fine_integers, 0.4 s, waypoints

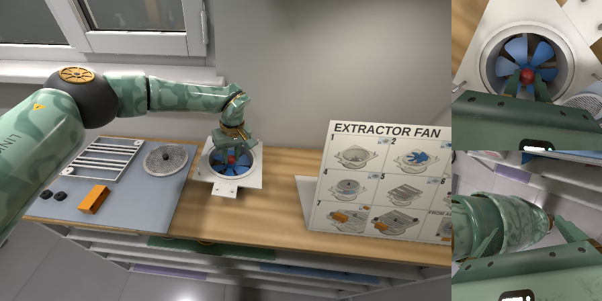R 140 -221 609, 19 52 -83, 61 -73 -31, 110. L 575 43 871, 2 0 -100, -43 90 -1, 28. Base. Head 7 44. Camera 187 11 1285, 71 9 -70, 13 -99 0
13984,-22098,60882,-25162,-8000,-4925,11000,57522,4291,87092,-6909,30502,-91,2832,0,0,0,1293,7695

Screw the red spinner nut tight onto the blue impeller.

13973,-22094,60887,-25162,-8002,-4929,11000,57553,4296,87138,5650,30736,143,25,6,-4,-2,1277,7712
